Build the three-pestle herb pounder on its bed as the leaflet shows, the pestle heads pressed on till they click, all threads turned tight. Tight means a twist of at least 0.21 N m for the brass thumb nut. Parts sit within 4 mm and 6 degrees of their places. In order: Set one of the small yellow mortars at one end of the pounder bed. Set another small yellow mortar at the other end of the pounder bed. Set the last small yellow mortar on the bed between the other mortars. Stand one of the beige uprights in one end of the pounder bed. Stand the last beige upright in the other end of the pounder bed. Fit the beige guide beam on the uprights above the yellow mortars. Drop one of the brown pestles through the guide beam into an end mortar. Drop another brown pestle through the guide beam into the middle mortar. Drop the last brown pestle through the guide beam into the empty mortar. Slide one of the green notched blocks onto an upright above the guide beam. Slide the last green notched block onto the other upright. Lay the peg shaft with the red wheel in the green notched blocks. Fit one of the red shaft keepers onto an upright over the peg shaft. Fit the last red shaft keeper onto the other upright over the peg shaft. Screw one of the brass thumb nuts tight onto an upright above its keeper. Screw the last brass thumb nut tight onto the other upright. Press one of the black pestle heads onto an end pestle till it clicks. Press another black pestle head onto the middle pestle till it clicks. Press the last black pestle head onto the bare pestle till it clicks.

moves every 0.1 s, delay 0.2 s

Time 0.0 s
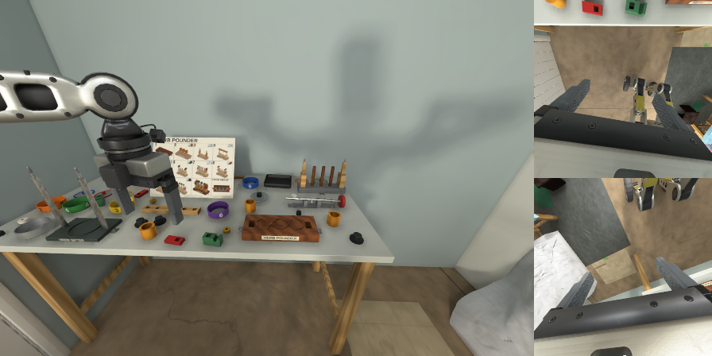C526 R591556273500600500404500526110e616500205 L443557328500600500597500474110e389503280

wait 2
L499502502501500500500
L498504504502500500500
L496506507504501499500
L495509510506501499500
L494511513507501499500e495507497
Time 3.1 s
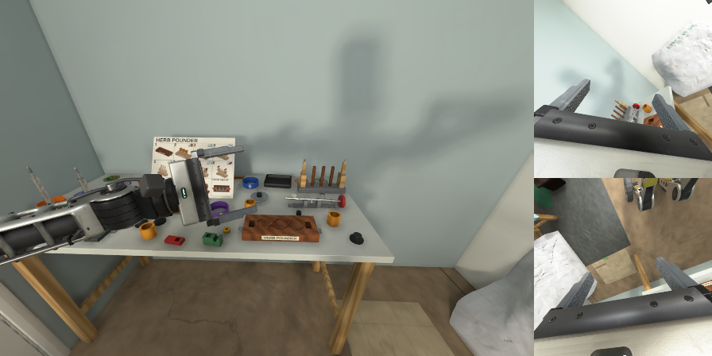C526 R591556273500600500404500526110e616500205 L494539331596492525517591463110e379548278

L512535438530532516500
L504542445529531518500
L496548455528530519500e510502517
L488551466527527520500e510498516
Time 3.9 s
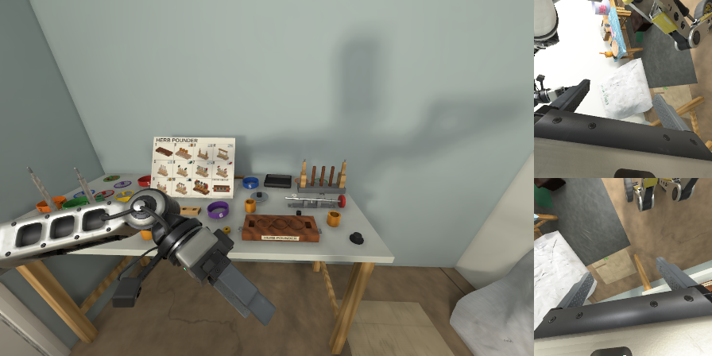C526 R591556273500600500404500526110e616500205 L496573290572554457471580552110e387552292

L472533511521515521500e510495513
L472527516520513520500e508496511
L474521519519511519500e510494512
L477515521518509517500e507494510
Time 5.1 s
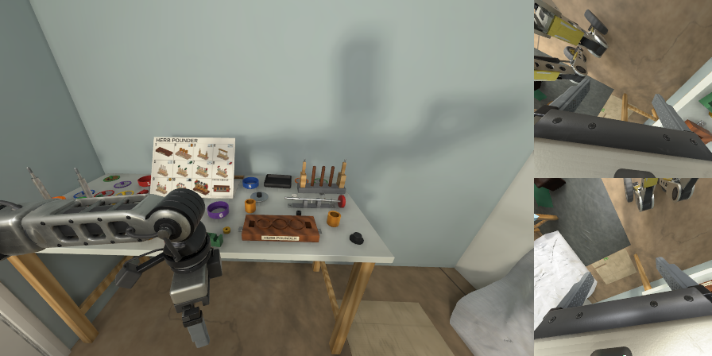C526 R591556273500600500404500526110e616500205 L469596307502600499474502597110e396546303

hold
L500500500
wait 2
R502501500500501500500
R505503499501504501500
R510506498501507501500
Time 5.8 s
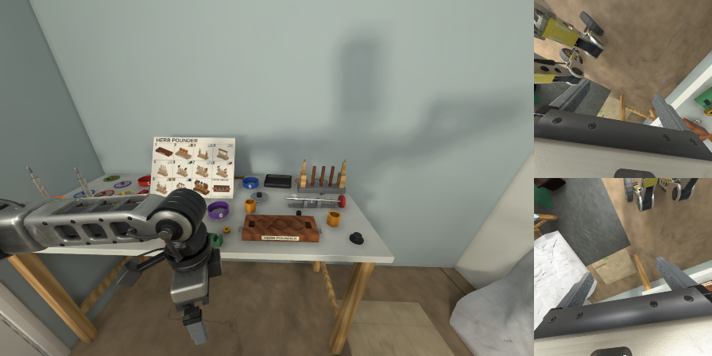C526 R591556273500600500404500526110e616500205 L468596308500600500475500597110e397546304

R514510497501510502500e509520492
R516515497501513502500e511527492
R517520497501514503500e513536492
R515525498500515504500e513540495
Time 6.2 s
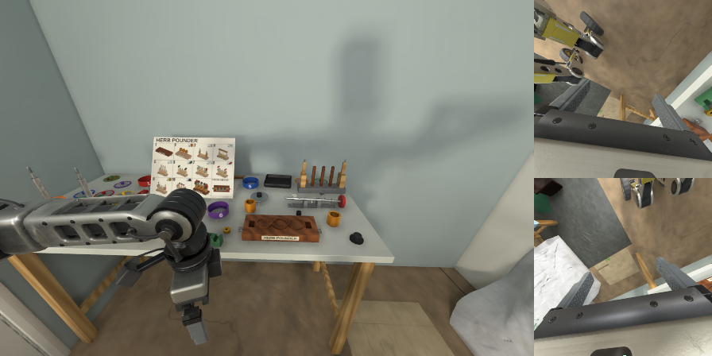C526 R595559272498600502407498536110e619505203 L468596308500600500475500597110e397546304

R511529501499515504500e513544500
R506533504499514503500e511545506
R500535508498513503500e511548512
R493535512498511502500e508547520
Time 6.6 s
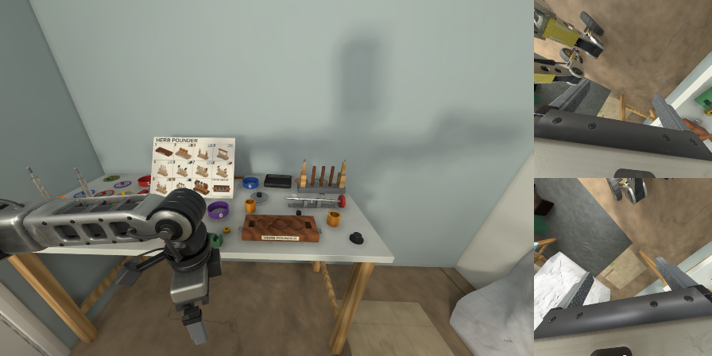C526 R601569271493600503417492555110e624522201 L468595308500600500475500597110e397546304

R487533516498508501500e505544527
R483529519498505499500e502538532
R480523521498503497500e500532536
R479520520499502496500e497526536 L500500500
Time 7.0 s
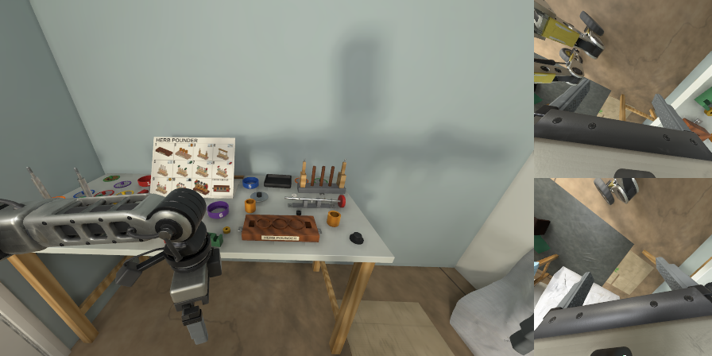C526 R598584276489599501428492568110e627542208 L468595308500600500475500597110e397546304

R480515519500501495500e496518534
R483511516500500495500e496512529
R486507513500500496500e497508522
R490505509501500497500e497505515
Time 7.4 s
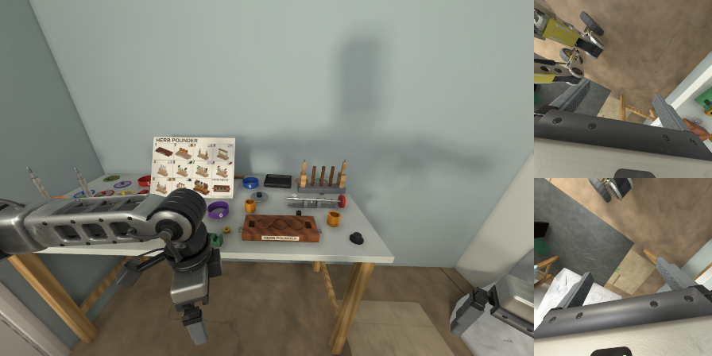C526 R590593285495600499430497571110e627554224 L468596308500600500475500597110e397546304

R494502505
R498501502
hold
hold
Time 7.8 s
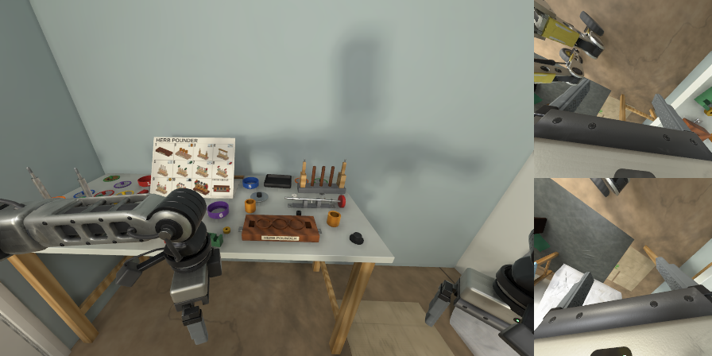C526 R585595289500600500429500571110e625556231 L468596308500600500475500597110e397546304

hold
B500500505
B500500519
B500500537
R499500501 L499500500 B500500552
